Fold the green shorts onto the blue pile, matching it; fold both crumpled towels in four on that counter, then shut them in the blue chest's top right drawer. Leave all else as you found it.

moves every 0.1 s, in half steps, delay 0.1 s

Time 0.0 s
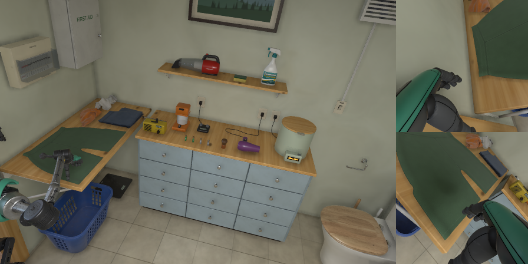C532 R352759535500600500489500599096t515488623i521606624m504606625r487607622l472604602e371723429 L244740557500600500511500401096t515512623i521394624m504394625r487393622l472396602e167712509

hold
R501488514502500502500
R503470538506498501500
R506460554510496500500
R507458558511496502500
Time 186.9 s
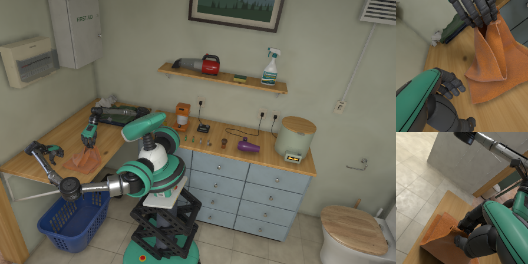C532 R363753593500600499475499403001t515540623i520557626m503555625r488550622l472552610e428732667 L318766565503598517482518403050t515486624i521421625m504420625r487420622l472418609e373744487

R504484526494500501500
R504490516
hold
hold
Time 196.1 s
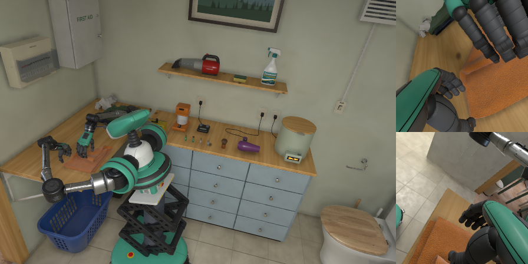C532 R358765579501600504473504404055t515512624i521582625m504582625r488583622l472584610e405734671 L322773579500600504483504401051t515486624i521420625m504420625r487419622l472417609e354745484

R496530466
R496532472500500500500
R497532480
R499520488
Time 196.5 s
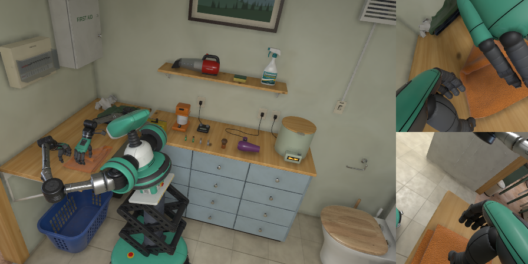C532 R357772573502600505473505404055t515512624i521582625m504582625r488583622l472584610e401737667 L322773579500600504483504401051t515486624i521420625m504420625r487419622l472417609e354745484

hold
hold
hold
R504510499 L504510501
R506522499502500500500 L509522502
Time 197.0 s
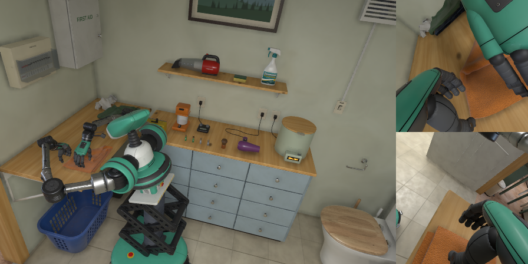C532 R357773572501600504473505404055t515512624i521582625m504582625r488583622l472584610e401737667 L322773579500600504483504401051t515486624i521420625m504420625r487419622l472417609e354746483

R506526499 L509526502502500500500
R505524497e503504503 L509524502
R503524497e503504503 L506522501502500500500
R502520500e503506505 L504520499
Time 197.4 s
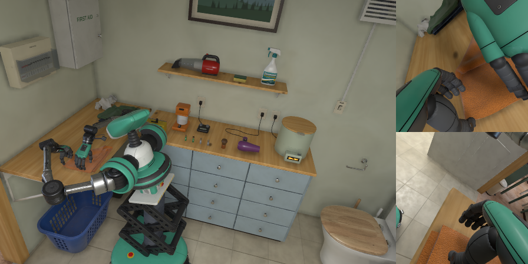C532 R359778572502600505473506404055t515512624i521582625m504582625r488583622l472584610e401739667 L324778580501600505483505402051t515486624i521420625m504420625r487419622l472417609e354748482

R502520500 L502520500
R500518500 L500520502
R500518500 L500518500
R500518500 L502516500
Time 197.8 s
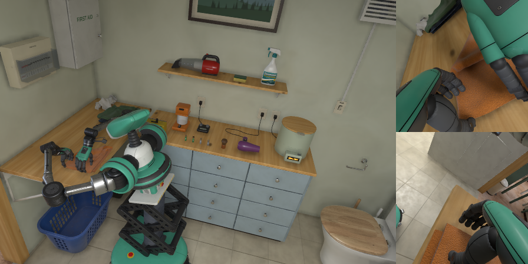C532 R359783572502600505473506404055t515512624i521582625m504582625r488583622l472584610e401741668 L324783580501600505483505402051t515486624i521420625m504420625r487419622l472417609e355750482

R500516500 L502516500
R502514500 L500514500
L500508500
R500504502 L500506500
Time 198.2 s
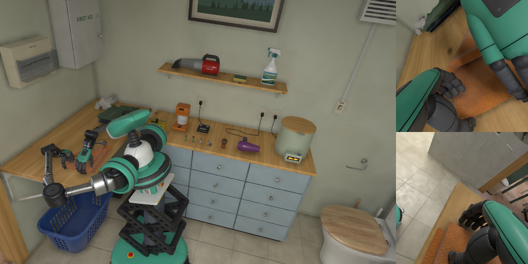C532 R359786572502600505473505404055t514512624i521582625m504582625r488583622l472584610e401742668 L324785580501600505483505402051t515486624i521420625m504420625r487419622l472417609e355751481

hold
hold
Rt501502500i500499500r500495500l500496500 Lt500497500i500501500r500505500l500505500
Rt501509500i500496500m500498500r500494500l500494500 Lt500489499i500505500m500502500r500506500l500506500
Rt502516499i500492500m500496500 Lt501481497i500509499m500505499
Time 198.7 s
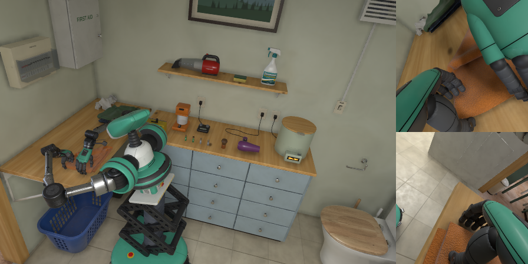C532 R359786572502600505473506404054t514513624i521580625m504582625r488579622l472580610e401742668 L324785580501600506483506402047t515482624i521421625m504420625r487423622l472421609e355751481

Rt502521497i500490499m500494499r500497500 Lt501482497i500510499m500506500r500503500l500503500
Ri500491499m500494499r500496500l500497500 Lt501486497i500511499m500507500r500504500l500504500
Rt501514497i500492499m500493499r500494500l500495500 Lt500496499i500507499r500505500l500505500
Rt501507499r500494500l500494500 Lt499501501i500505500m500504500r500506500l500506500
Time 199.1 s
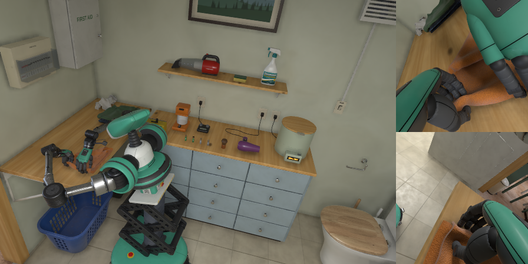C532 R359786572502600506473506404023t516533621i521568624m504573624r488572622l472575610e401742668 L324785580501600506483506402020t516464621i521432624m504428624r487429622l472427609e355751481

Rt500501501i500498500m500496500r500495500l500494500 Lt499504502i500502500r500505500l500505500
Rr500495500l500495500 Lt499504502r500504500l500504500
Rt500497502m500498501l500496500 Lt500503501i500501500m500502501r500503500l500503500
Rt500502500i500497500m500497500r500497500 Lt500498500i500504500m500503501
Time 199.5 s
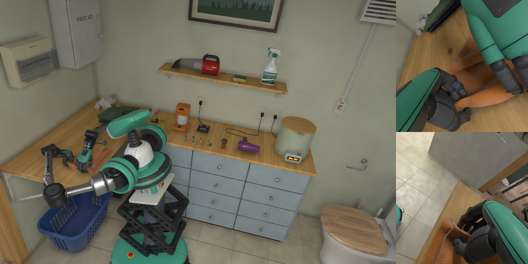C532 R359786572502600505473506404021t516533622i521567624m504571624r488567622l472569610e401742668 L324785580501600506483506402023t516469623i521432624m504430624r487434622l472432609e355751481

Rm500497500r500498500l500498500 Lt500493498i500505499m500504500r500502500
Rt501509498i500494499m500496499r500498500l500498500 Lt501487496i500509498m500505499l500502500
Rt501512496i500493498m500495499r500498500l500497500 Lt501486496i499509498m500506499r500502500
Rt501513496i500492498m500495499r500497500 Lt501489496i499508498r500502500l500502500
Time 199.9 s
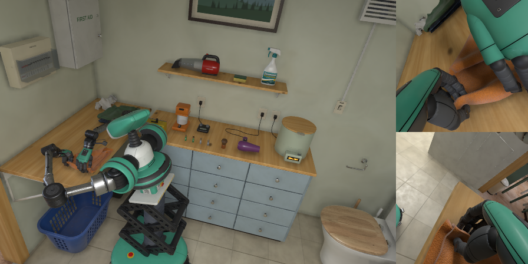C532 R359786572502600505473506404011t516538621i521563624m504566624r488565622l472567610e401742668 L324785580501600506483506402010t516460621i521437624m504434624r487436622l472434609e355751481

Rt501511496i499493498m500496499l500498500 Lt501490496i499508498m500504499r500503500l500502500
Rt501510497i499493499m500496500r500498500l500498500 Li500509498m500504499l500503500
Rt501511496i500492498r500498500l500498500 Lt501491497
Rm500496499r500497500l500498500 Lr500501500
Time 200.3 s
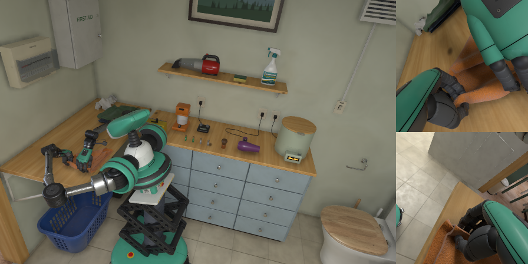C532 R359786572501600505473505404007t516540621i521561624m504563624r488561622l472563610e401742668 L324785580501600506483506402006t517458620i521437624m504437623r487439622l472438609e355751481

Rt501512496i500491498m500496499r500497500l500497500 Lt501491497i500510498m501503500r500502500l500501500
Lt501490496m501504499l500501500
Rt501513496m501496499r500498500 Li499511497m500504499l500502500
Ri499490497m501495499r500497500l500498500 Lt500489496m500504499r500502500
Rt501514495
Ri500489496m500495498 Lt501489496i500511497l500501500
Rt502515494m500495498r500498499l500499499 Li500512496m500504499r500501500
Rr500498499 Lt501488495l500501500
Rl500499500 Lr500501500
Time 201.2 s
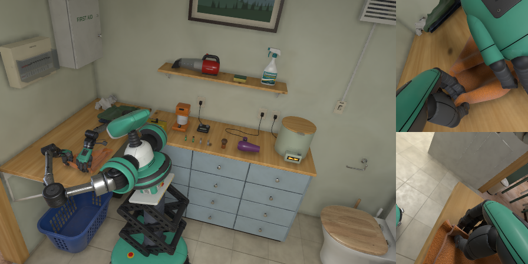C532 R359786572501600505473505404006t516540622i521561625m504561625r487558622l472558609e401742668 L324785580501600506483506402004t517458621i521438625m504440624r487443622l472441609e355751481

Rm500495498 Lm500504499l500501500
hold
Rr500498500
Ri499489496 Lr500501500
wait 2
R500498500 L500500498
R500490500 L500494498e500490498
R500482500 L498486500
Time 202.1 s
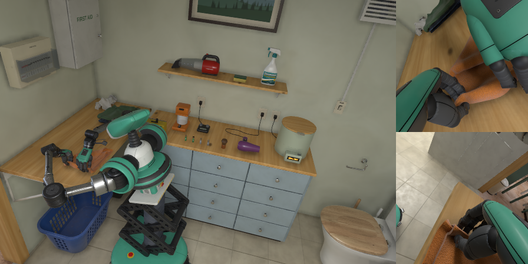C532 R359785572502600505473506404006t516540622i521561625m504561625r487557622l472558609e401741668 L324785580501600505483505402004t517457621i521438625m504440624r487443622l472441609e355750481

R502476502 L498478500i499512496
R502474502 L500472502
R503472503 L501470504
R501468506 L499466506504500499500
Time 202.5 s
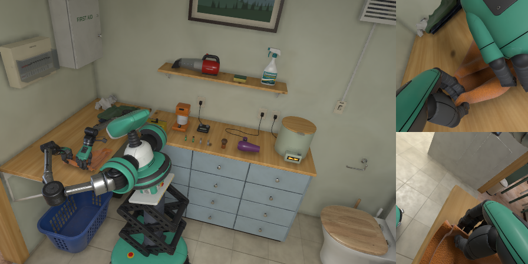C532 R359778573502600505473506404005t516540622i521561625m504561625r487557622l472558609e401740668 L324778581501600505483505402003t517457621i521438625m504440624r487443622l472441609e354748482

R502462510e504480501 L498464511508500498500m500504499
R503456514502500500500e507474505 L499458515508500498500
R504452518 L500452516508500498500i500513496l500501500
R503450524502500500500 L501448520508500498500
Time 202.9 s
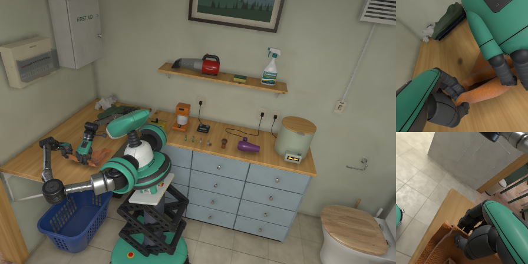C532 R359769576502600506473506404005t516540622i521561625m504561625r487558622l472558609e403735669 L324769584502599511483512402003t517457621i521439625m504441625r487444622l472442609e353746484

R504446526 L501446524508500500500t501487495r500501500e494480518
R504444526502500500500 L500446525508500500500e494478518
R503444524 L501444524508500498500m500504498
R501446522502500498500 L501446522508498498500t500487495i499514496l500501500
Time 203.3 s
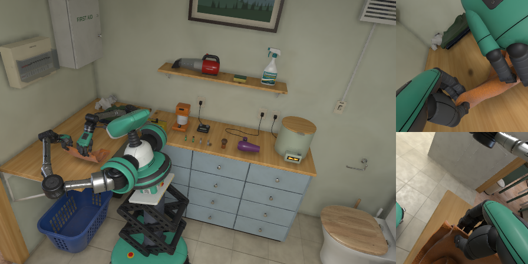C532 R360757582502600507473507404005t516540622i521561625m504561625r487558622l472558609e405731671 L325757590503598517483518403003t517457621i522438626m504441624r487444622l472442609e352742489

R501448522503500497500 L499446521508498498500r500501500
R502448518 L498448517508500498500m501505498
R504450516502500500500e505474497 L500448516508500500500t500486494i498514495r500501500l500501500
R503450514502500500500m500495498 L501450514508500500500
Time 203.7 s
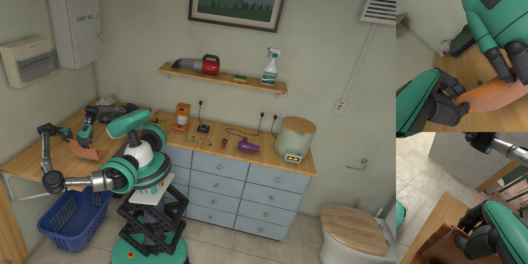C532 R360745586502600509473509404006t516540622i521561625m504561625r487558622l472558609e406726670 L325745594504597523484523404002t517457622i522439626m504441624r487445622l472443609e351739493

R503450514504500499500 L501452512508500498500r500501500e499482513
R501450514 L499452513508500498500e499480515
R503450514 L499452513508500498500e499482515
R503452512502500500500 L499452513508500500500
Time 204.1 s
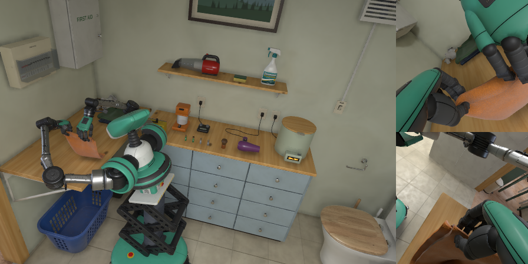C532 R360736589503599510473511404005t516540622i521561625m504560624r487558622l472558609e407721669 L325736597505596528484529406002t517457622i521439626m504441624r487446622l472444609e350735496

R501452512504500499500 L499452513508500500500
R500450510 L499450513508498498500
R502450510502500500500i499488496 L498450511508498498500
R502450510503500497500 L500452510508500498500
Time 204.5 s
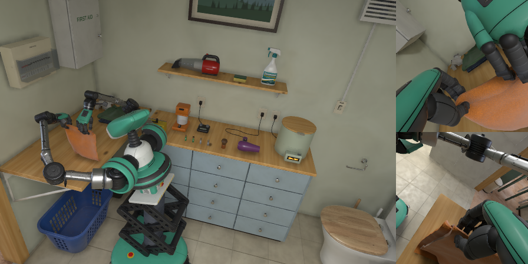C532 R360724592503599512473513404005t516540622i521560625m504560624r487558622l472558609e406717666 L325724600506594534484535408002t517457621i521439626m504441624r487446622l472444609e350732500

R502454508 L498454509508500500500
R501472504 L497472505
Rt502516494
hold
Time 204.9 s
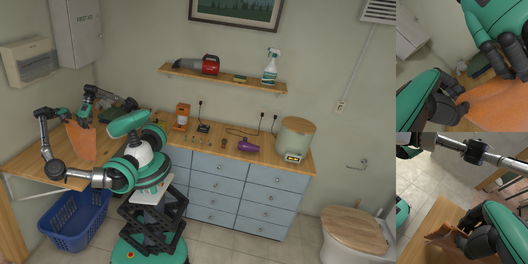C532 R360719593504599513473514405005t516540622i520560625m503560624r487558622l472558609e406714664 L325719601506593537484537409002t517457621i521439626m504441624r487446622l472444609e350730503

Rl500499500
Rm501495498r500498499
hold
hold
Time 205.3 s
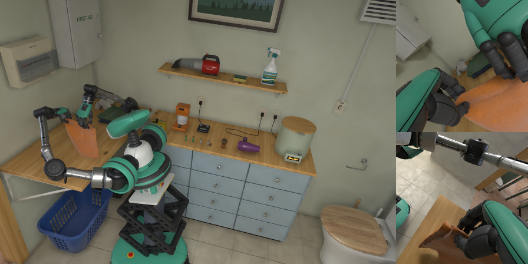C532 R360719593504599513473514405005t516540622i520561625m504560625r487558622l472557609e406714664 L325719601506593537484537409002t517457621i521439626m504441624r487446622l472444609e350730503

hold
hold
hold
hold
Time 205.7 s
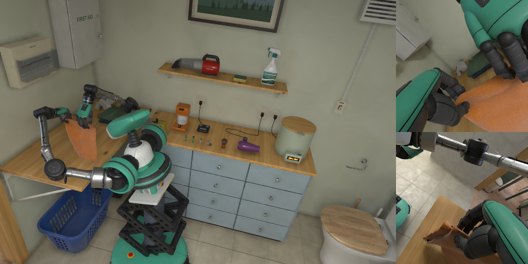C532 R360719593504599513473514405005t516540622i520561625m504560625r487558622l472557609e406714664 L324719601506593537484537409002t517457621i521439626m504441624r487446622l472444609e350730503

hold
hold
hold
hold
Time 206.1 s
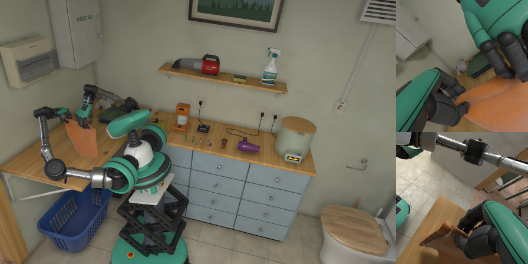C532 R360719593504599513473514405005t516540622i520561625m504560625r487558622l472557609e406714664 L324719601506593537484537409002t517457621i521439626m504441624r487446622l472444609e350730503

hold
hold
hold
hold
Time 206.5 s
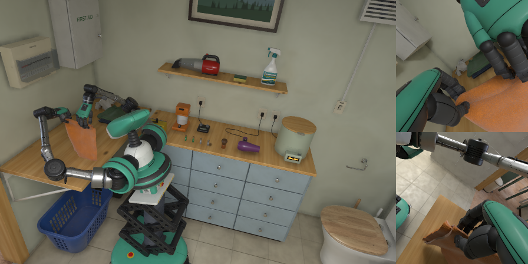C532 R360719593504599513473514405005t516540622i520561625m504560625r487558622l472557609e406714664 L324719601506593537484537409002t517457621i521439626m504441624r487446622l472444609e350730502

hold
hold
hold
hold
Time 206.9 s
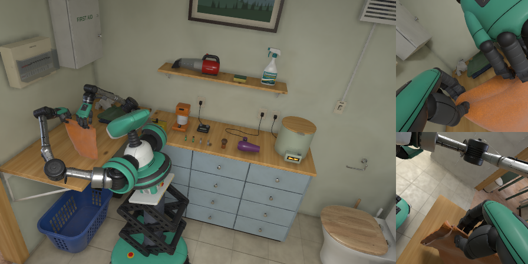C532 R360719593504599513473514405005t516540622i520561625m504560625r487558622l472557609e406714664 L324719601506593537484537409002t517457621i521439626m504441624r487446622l472444609e350730502

hold
hold
hold
hold
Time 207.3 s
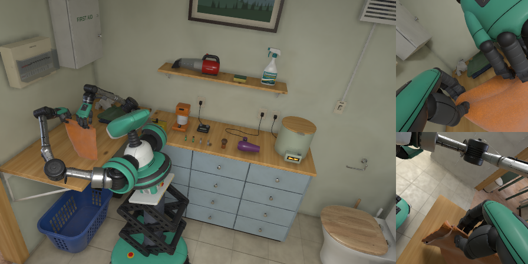C532 R360719593504599513473514405005t516540622i520561625m504560625r487558622l472557609e406714664 L324719601506593537484537409002t517457621i521439626m504441624r487446622l472444609e350730502

hold
hold
hold
hold
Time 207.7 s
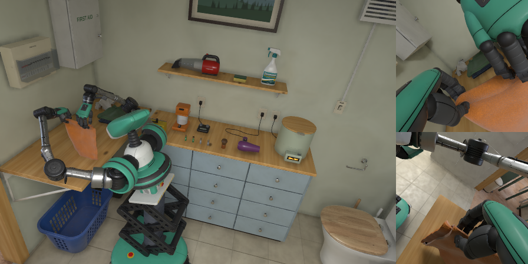C532 R360719593504599513473514405005t516540622i520561625m504560625r487558622l472557609e406714664 L324719601506593537484537409002t517457621i521439626m504441624r487446622l472444609e350730502

hold
R501512496 L499512496
R501522494e504506507 L499522494
R498526490e503506505 L496526491e500510484
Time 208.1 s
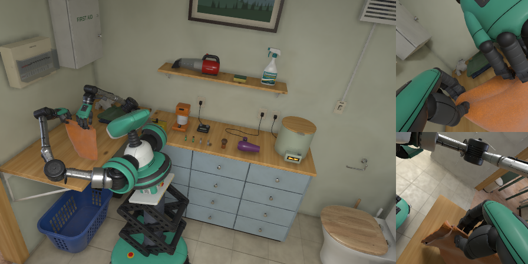C532 R360722593504599513473514405005t516540622i520561625m504560625r487558622l472557609e406715664 L324722600506593537484537409002t517457621i521439626m504441624r487446622l472444609e350731501

R499524486 L495526487
R497522480 L494522481
R496520474 L492520475498500500500
R494520466 L490518467496500499500
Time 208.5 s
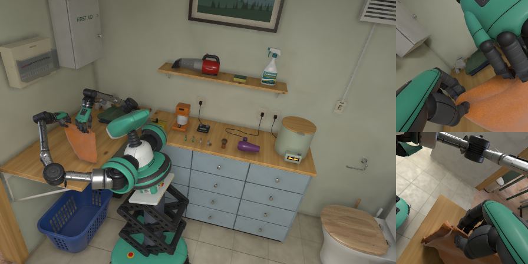C532 R359726588504599513473514405005t516540622i520561625m504560625r487558622l472557609e405716664 L323726596506593536484537408002t517457621i521439626m504441624r487446622l472444609e350733497

R493518461 L491518461
R492518457 L491518459496500501500
R493520459 L489520461
R494522464 L490522465496500501500
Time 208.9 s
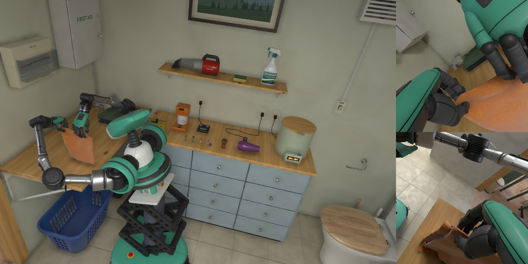C532 R357729581504599513473514405005t516540622i520561625m504560625r487558622l472557609e401716659 L322729588506594534484535408002t517457621i521439626m504441624r487446622l472444609e351736491

R494524466496500501500e493504489 L491524469494500501500e507504478
R495526468 L491526469492500502500
R495528470497500503500 L493528471494500501500
R495530470497500503500 L493530471494498501500
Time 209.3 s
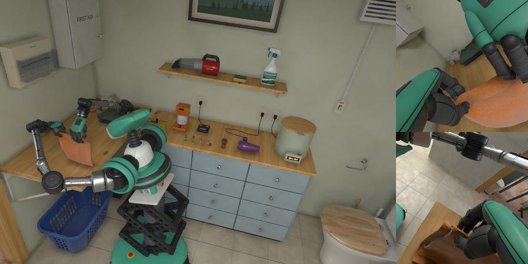C532 R355735574503599511473512404005t516540622i520561625m504560625r487558622l472557609e399717657 L320735582505595530484531406002t517457622i521439626m504441624r487446622l472444609e353738487

R495532470496500501500 L492532473494498501500
R496534472496500501500 L492532475494500501500
R496534474496500501500 L492534473492500502500
R496536472494500501500r501497499 L494536473490500502500
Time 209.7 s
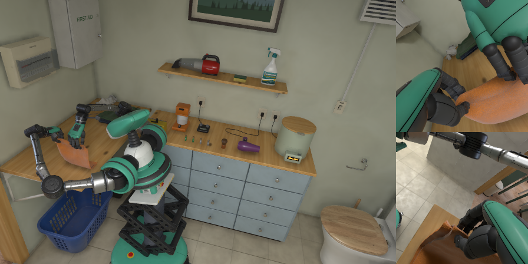C532 R354742568503600509473509404005t516540622i520561625m504560625r487558622l472557609e396720656 L319742576504596526484527405002t517457622i521439626m504441624r487446622l472444609e354740483

R496538472492500502500 L494538473490500500500
R496540472492500502500e494516499 L494540475490500500500
R496542474493500504500i500487496 L495542477488500503500
R499540480493500504500 L496540481488500503500e506500488
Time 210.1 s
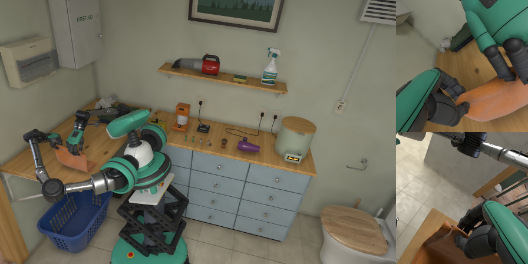C532 R353750562501600504474504404005t516541622i521561625m504560625r487557622l472557609e395724656 L318750570503598519484519403002t517457622i521439626m504442624r487446622l472444609e355742479

R501538487492500502500m500494498 L497536488488500503500
R501534494490500502500t502516493l500499500 L499532496486500503500
R502532500490500502500 L498532500486500503500
R502528502490500502500 L499528504486500503500
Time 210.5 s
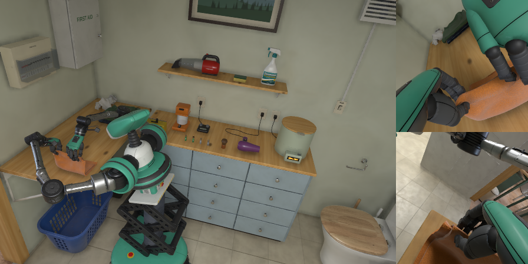C532 R352758561499600497473497404005t516540622i521561626m504560625r487557622l472557609e395730658 L317758569501600509483509402002t517457622i521439626m504442624r487446622l472444609e356742479

R503526505490500502500 L501526506486500501500t500485494
R507524515488500503500 L504522516484500504500i499514495
R510520526487500505500 L506518527482500504500
R510518537487500505500 L509516539482500504500i499515495m500505499l500501500
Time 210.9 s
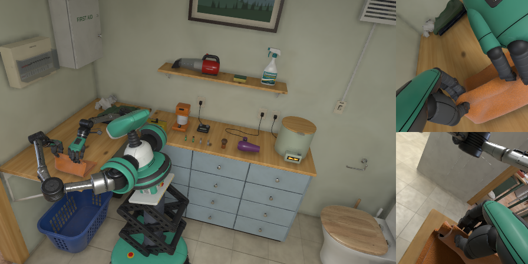C532 R353762564497599489474489404005t516541622i521561626m504560625r488557622l472556609e399736665 L318762572500600499483499401002t517457622i521439626m504442624r487446622l472444609e353741484

R511518540486500503500e539526544 L510516543484500504500
R510518537490500502500 L508516537488500503500m500505498r500501500
R509518531492500502500 L507516531490498502500t501484493m500505498
R508518527494500501500i499486495 L506518527492498502500t501483493l500501500
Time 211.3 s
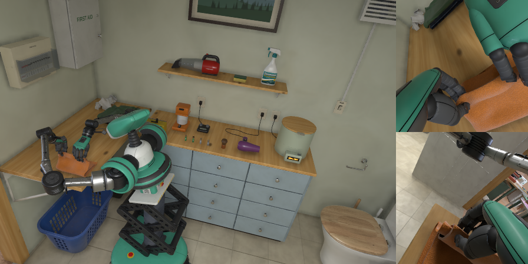C532 R355766572494598481474481405005t516541622i521561626m504560625r488557622l472556609e406741673 L320766580498599489484489402002t517458622i521440626m504443625r487447622l472445609e351740492

R508518527494500501500 L506518527492500502500
R508518527494500501500 L506518527492500502500i499515495e495492524
R507518523494500501500 L505516523494500501500m500505498r500501500
R505510513 L503508514
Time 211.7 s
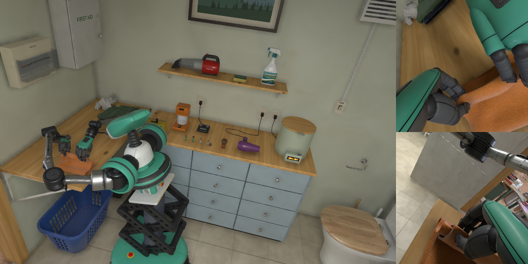C532 R356770577493597477474476406005t515541622i520561626m504560625r488557622l472556609e412746678 L321770585498599483484483403002t517458623i520440626m504443625r487447622l472446609e349739497

hold
Lm501505498
hold
R502500500 L500502500498500500500
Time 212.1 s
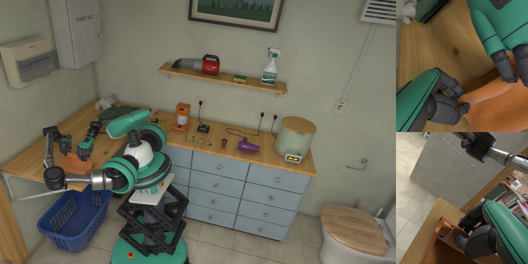C532 R356770578493597477474476407005t515541622i520561626m504560625r488557622l472556609e413746678 L321770586498599483484483403002t517458623i520440626m504443625r487448622l472446609e349739498

R504508507498500500500 L502510510496500501500t501482492i500516494
R505518513496500501500 L504518518496500501500
R506522515494500501500 L504520519494500501500
R506520515494500501500 L504520519494500501500
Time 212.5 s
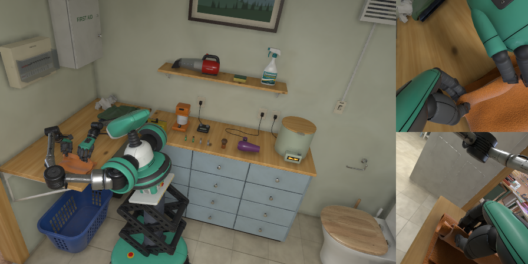C532 R357773580492596474475473407004t516541622i520561626m504560625r488557622l472556609e416749680 L322773588497598480484480403002t517458623i522440626m504443625r487448622l472446609e349740501

R503520514494500501500 L504518516494500501500
R502518510494500501500 L503518514495500503500
R502516508494500501500 L500516510497500503500
R504516507494500501500 L502514510498500500500
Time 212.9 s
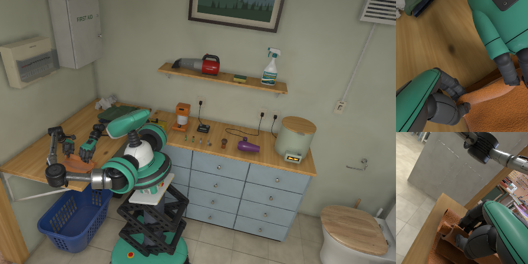C532 R357778582491595469475468409004t516542622i520561626m504561625r488557622l472556609e420752682 L322778592496597476484475404002t518458623i522440626m504443625r487448622l472446609e348740505

R504514507 L502514508498500500500
R503514505496500501500 L501512506498500500500
L500508502
hold
